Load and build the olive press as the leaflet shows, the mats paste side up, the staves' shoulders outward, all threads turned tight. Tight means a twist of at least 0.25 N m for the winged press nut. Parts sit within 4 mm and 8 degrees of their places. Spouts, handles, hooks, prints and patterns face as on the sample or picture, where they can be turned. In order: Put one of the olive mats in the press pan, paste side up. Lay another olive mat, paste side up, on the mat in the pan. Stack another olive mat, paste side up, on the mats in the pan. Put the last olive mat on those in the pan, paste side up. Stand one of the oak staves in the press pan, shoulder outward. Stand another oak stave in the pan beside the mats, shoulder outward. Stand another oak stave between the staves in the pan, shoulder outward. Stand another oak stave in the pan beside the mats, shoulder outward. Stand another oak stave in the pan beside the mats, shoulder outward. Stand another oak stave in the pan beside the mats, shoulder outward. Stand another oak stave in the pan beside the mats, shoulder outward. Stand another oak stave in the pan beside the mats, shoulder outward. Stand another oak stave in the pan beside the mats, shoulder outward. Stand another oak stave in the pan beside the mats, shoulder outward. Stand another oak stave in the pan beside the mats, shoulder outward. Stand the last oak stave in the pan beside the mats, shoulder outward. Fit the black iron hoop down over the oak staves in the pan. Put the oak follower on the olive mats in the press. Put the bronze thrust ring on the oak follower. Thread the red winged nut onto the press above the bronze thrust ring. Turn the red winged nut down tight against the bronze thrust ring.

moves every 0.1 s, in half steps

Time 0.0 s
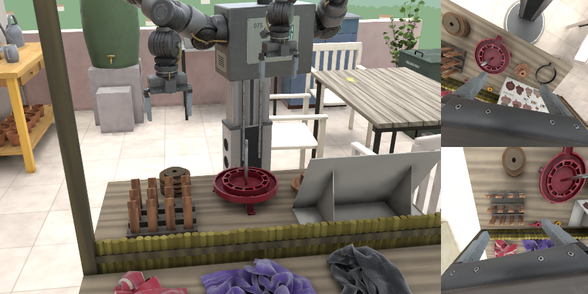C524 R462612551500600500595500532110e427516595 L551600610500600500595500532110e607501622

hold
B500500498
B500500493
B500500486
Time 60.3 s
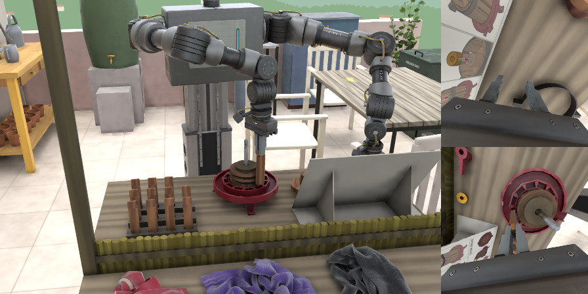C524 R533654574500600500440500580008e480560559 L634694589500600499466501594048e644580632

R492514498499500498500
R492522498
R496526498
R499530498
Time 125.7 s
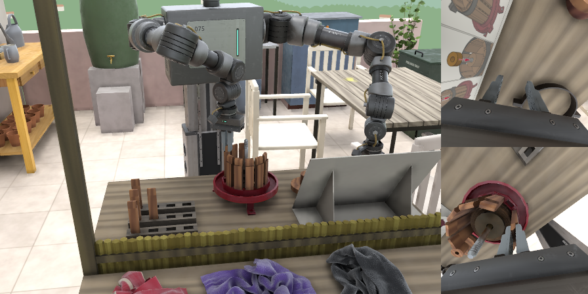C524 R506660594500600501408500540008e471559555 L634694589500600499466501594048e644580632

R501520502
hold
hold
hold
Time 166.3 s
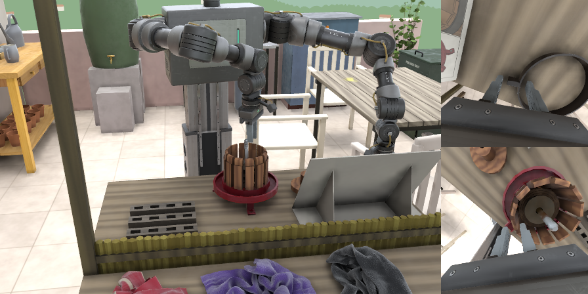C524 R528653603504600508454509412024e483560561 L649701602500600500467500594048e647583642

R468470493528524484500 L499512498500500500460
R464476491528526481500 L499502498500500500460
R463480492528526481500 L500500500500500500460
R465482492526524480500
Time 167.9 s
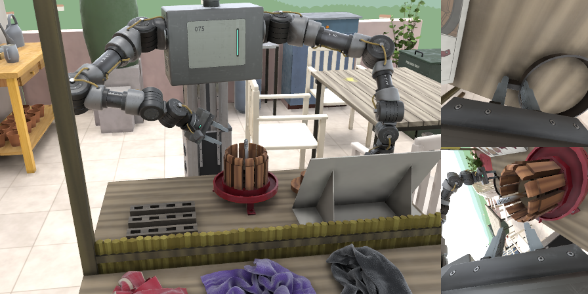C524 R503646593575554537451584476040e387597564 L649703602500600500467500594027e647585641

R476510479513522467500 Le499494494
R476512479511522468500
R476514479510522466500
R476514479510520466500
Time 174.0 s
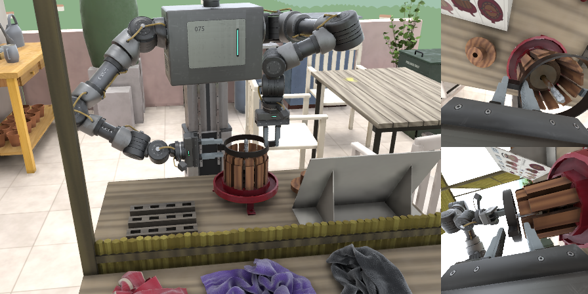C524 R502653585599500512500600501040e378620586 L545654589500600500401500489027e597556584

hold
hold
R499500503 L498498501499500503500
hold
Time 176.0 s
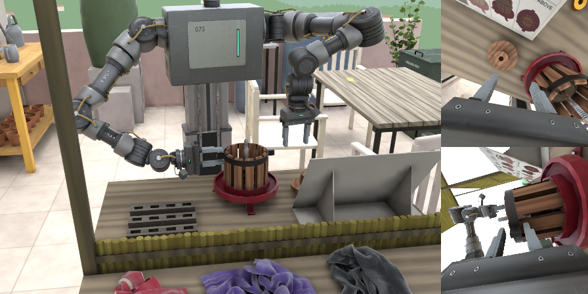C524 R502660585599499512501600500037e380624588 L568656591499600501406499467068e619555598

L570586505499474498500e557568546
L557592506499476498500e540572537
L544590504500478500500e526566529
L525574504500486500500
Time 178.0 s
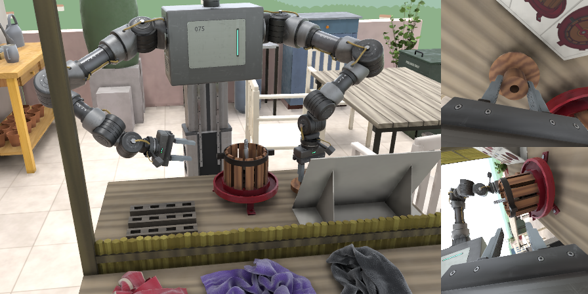C524 R476654581589528537475596489046e366596580 L579689592500600500413500452050e626582606

R443464485487470526500 L500498500500500500490
R442462483486470527500 L500500500500500500490
R441462486485470525500
R441466486484470523500
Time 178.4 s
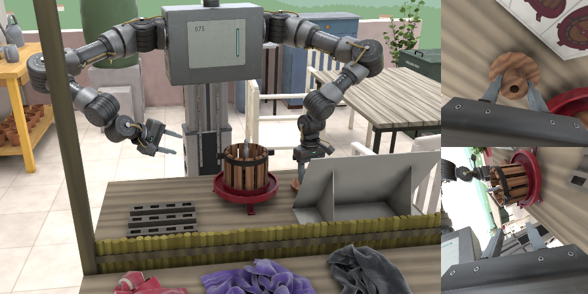C524 R463645577571549550461587472046e365583576 L579689592500600500412500452049e626582606

R448472486486474520500
R460480487489480516500
R477488493
R492496498498496504500
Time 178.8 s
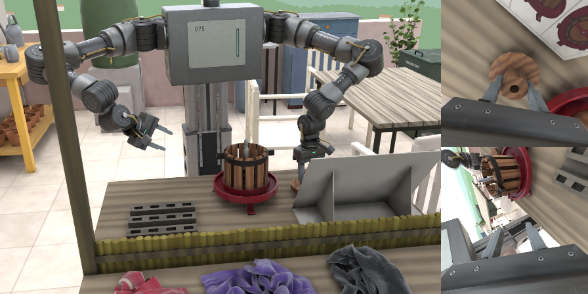C524 R456642575561558554457582462046e366575574 L579689592500600500412500452049e626582606

hold
hold
L500484500
L500466500498498501500
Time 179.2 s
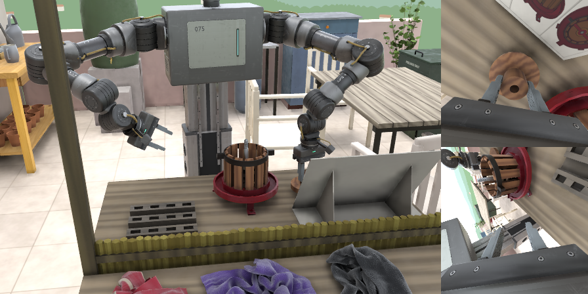C524 R456642575561558554456581461046e366575574 L579687592500600500413500451049e626582606

L497436499498494501500
L495412503501490502500e506436499
L488396503500488500500e506422494
L481390504500486500500e497418490
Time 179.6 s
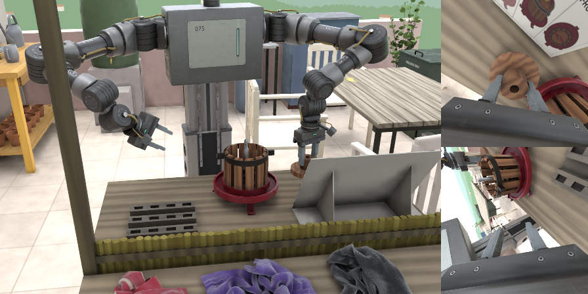C524 R456642575561558554456581461046e366575574 L577670592499600499416499445049e628570606

Re501494497 L472392503502486499500e486420485
L462396502502486499500e476422479
L449400500500486500500e463420473
L442406499500486500500e455420471
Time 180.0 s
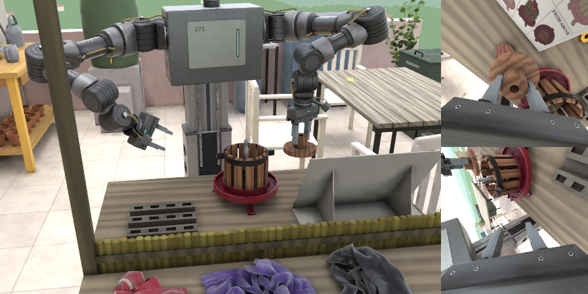C524 R456642575561558554456581461046e366574574 L571652592500600499421499438049e624554602

L433412497502486499500e443420466
L425420495503486501500e431426466
L416428491501488502500
L411434490500488500500
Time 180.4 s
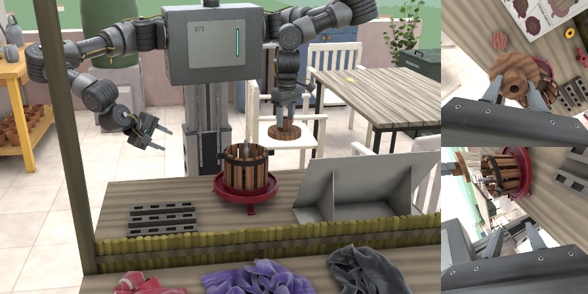C524 R456642575561558554457581461046e366574574 L554633591500600500428500430049e611539596

L406446490500486500500
L400456487500486500500
L394474486499486503500
L396496485500488500500e402490463
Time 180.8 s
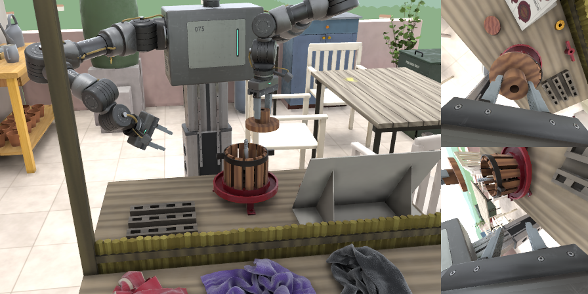C524 R456642575561558554456581461046e366574574 L534626589500600500436500424049e592531588

L414520488500488500500
L438538490500490500500
L469540495
L492532498
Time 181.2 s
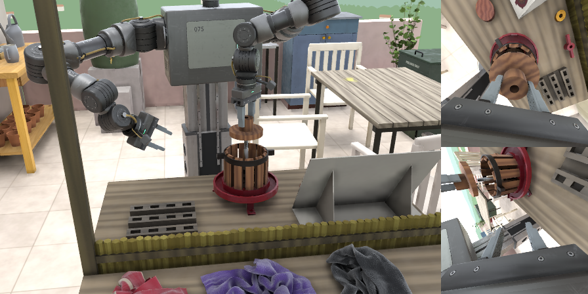C524 R456642575561558554457581461046e366574574 L522633587500600500440500420049e577536582

L504518502
hold
hold
hold
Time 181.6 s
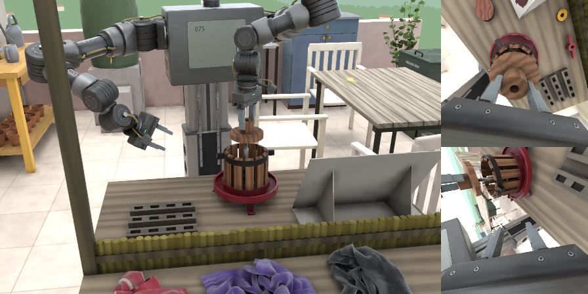C524 R456642575561558554456581461046e366574574 L523635587500600500440500420049e577538582

hold
L498506501
L499514503499500503500
L499520503
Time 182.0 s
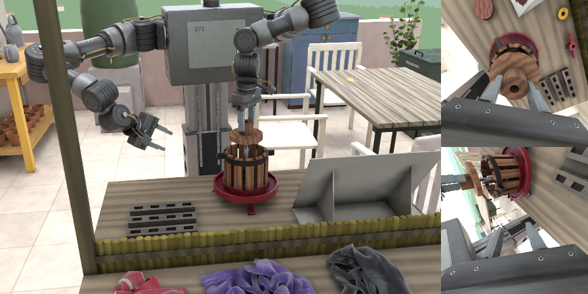C524 R456642575561558554456581461046e366574574 L522636587499600500440499420049e577539581

L500522500
L500534500
L500546500
L500566500
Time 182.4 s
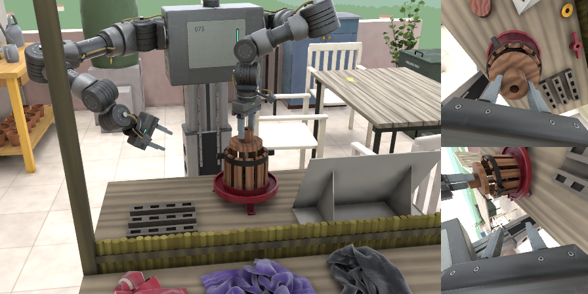C524 R456642575561558554456581461046e366574574 L522643587499600500440499420049e577546579

L500580500e492566486
L501576502e489562490
L501560502e496548493
L501542502e498534497
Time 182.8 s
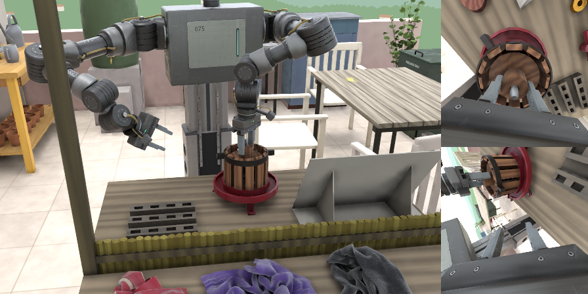C524 R456642575561558554456581461046e366574574 L522659587499600500440499420049e575558577

L501528502500500500515
L500514500
L500504500
hold
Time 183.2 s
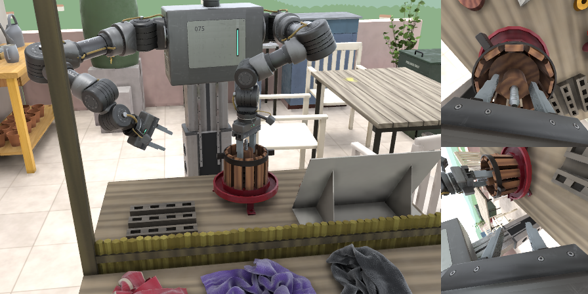C524 R456642575561558554456581461046e366574574 L522662587499600500440499420064e575561577

hold
hold
R500500493496492505500 L500484500
R503500485490486511500 L502466499
R506498475483478515500 L507448491499502498500
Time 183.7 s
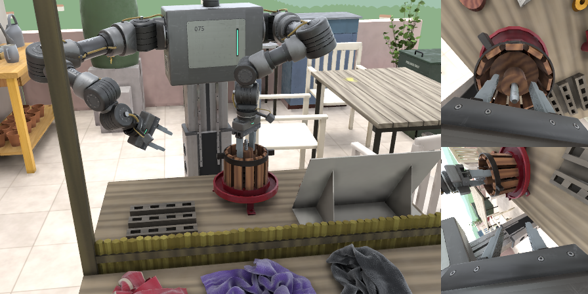C524 R456642574556562555456579457046e369573571 L522659587499600500440499420064e575559577

R508498470481474518500 L516442479498506497500
R506498466478472518500 L527448452496512493500
R505498465476472519500 L538460422493516492494
R505498465475470517500 L544480400493518492500
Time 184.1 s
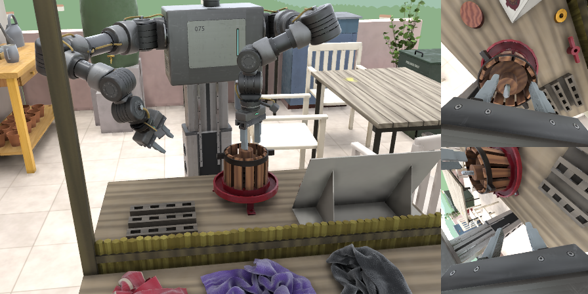C524 R457642568540574554457568440046e380566562 L526649581502600498435499424064e578549579

R507498464475470517500 L542498394493518492500e510486506
R506498462474470515500 L540510391492518491500
R506496462473472513500 L537516390490518492500
R506496462472472512500 L534520392490518492500
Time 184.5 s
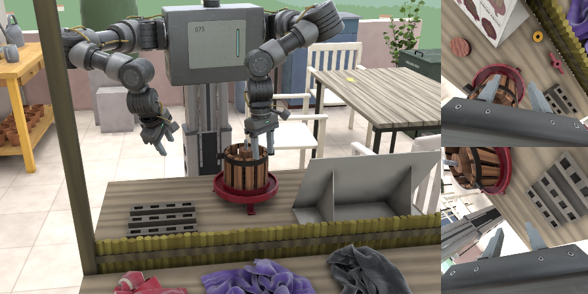C524 R458641560519587545466549420046e392559555 L535650556507599491425500434058e579548579

R506496462471472510500 L532524393489518493500
R507496461470470508500e547458486 L531528391489518493500e472522491
R509494460469470507500e546444492 L531532391489518493500
R509494460471472506500e541448495 L528540398489518493500
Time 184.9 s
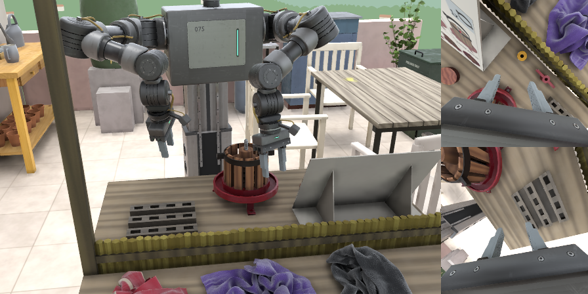C524 R459640552506596528481529406046e402551552 L542655534511598484417500444058e574553578

R509494460471472506500e536466495 L525544409490516494500
R509494460470472504500 L518542436493512495500e484556493
R510494462470472501500e515488498 L510534462494506497500e494550497
R510494466476476498500e512488500 L504522484e497528499
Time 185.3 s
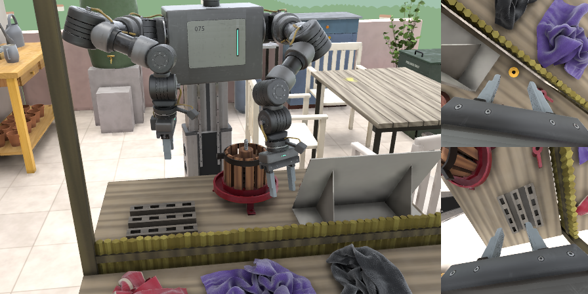C524 R461639543500600509500509400046e407545552 L546663520512597479413500451058e570563576

R508494474481482499500
R505496485488490500500
hold
hold
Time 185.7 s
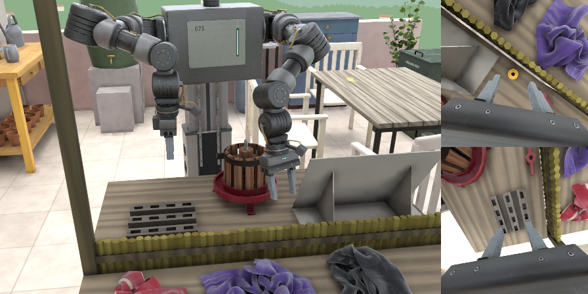C524 R462638540499600500509500400046e409544552 L546664520513597478413500451058e569564576

R500500500
hold
R500504500 L501504502
R498514501e498514501 L501514502e502514499
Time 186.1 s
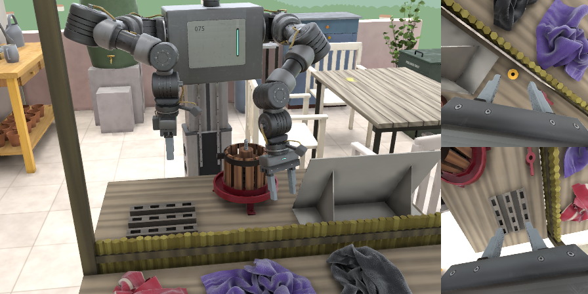C524 R462639540500600500508500400046e409544552 L546664520513597478413500451058e569564576

R498528501e498530501 L500528500e500530500
R500542500e500544500 L500542500e500544500
R502554499e502550499 L499554498e498552501
R500558500e502554499 L500558500e497554499
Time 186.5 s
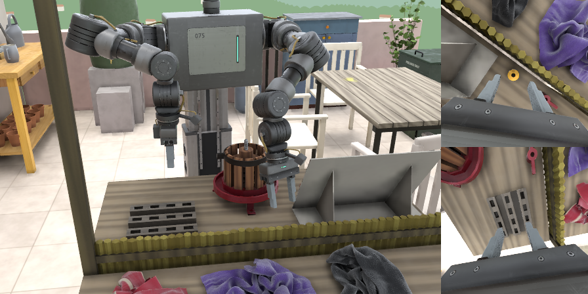C524 R462645540500600500508500400046e409552551 L546670520513597478413500451058e569572576

R500554500e500552500 L500554500e500552500
R500546500e500548500 L500544500e502546499
R501544502e500546500 L501544502e500546500
R501544502e500544500 L500544500e500544500
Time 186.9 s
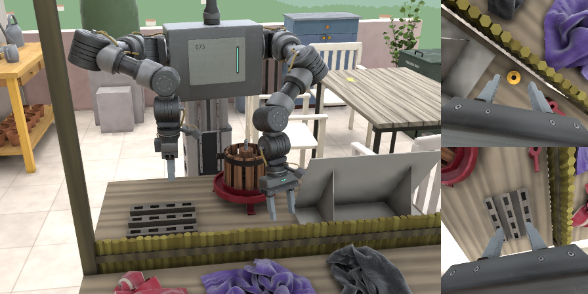C524 R462657540500600500508500400046e409562551 L546682520513597478413500451058e569582576

R500544500e498544501 L500544500e500544500
R500546500e498546501 L500546500e500546500
R500542500e498544501 L500542500e503544501
R500532500e497536502 L500532500e503536501
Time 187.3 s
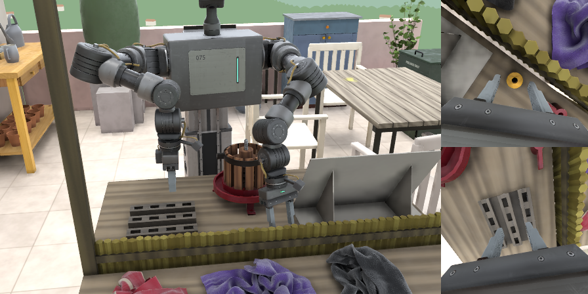C524 R462666540500600500508500400046e409571551 L546692520513597478413500451058e569592576

R500516500 L500516500
hold
hold
hold
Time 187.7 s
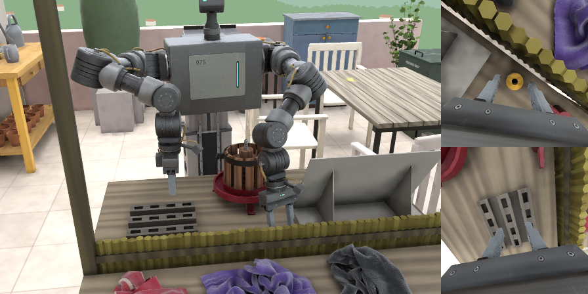C524 R462668540500600500508500400046e409574552 L546694520513597478413500451058e569594576

hold
L498510501500502500500
L497518502
L495528503
